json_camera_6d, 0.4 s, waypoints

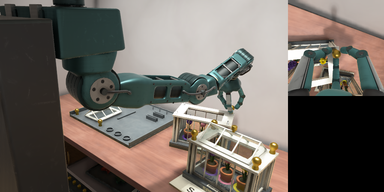R 382 50 1039, 24 88 42, 57 22 -79, 27, tips 0 -21 152, 19 11 152, -18 10 152. Base. Camera 573, 2 -94 -34
{"arm": {"position": [0.382, 0.050, 1.039], "rotation": [0.786, -0.431, 0.443, 0.568, 0.220, -0.793], "gripper": 0.027, "thumb": [0.000, -0.021, 0.152], "index": [0.019, 0.011, 0.152], "middle": [-0.018, 0.010, 0.152]}, "base": [0.000, 0.000, 0.000]}

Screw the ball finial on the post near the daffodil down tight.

{"arm": {"position": [0.382, 0.050, 1.039], "rotation": [0.654, -0.482, 0.584, 0.726, 0.184, -0.662], "gripper": 0.028, "thumb": [0.000, -0.022, 0.152], "index": [0.019, 0.012, 0.152], "middle": [-0.019, 0.011, 0.152]}, "base": [0.000, 0.000, 0.000]}
